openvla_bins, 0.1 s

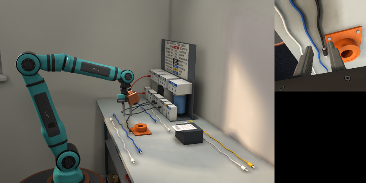R -59 136 1721, 5 100 0, 98 -5 22, 29. Camera 623, 0 -97 -24

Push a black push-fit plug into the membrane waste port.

128 128 128 128 128 128 68
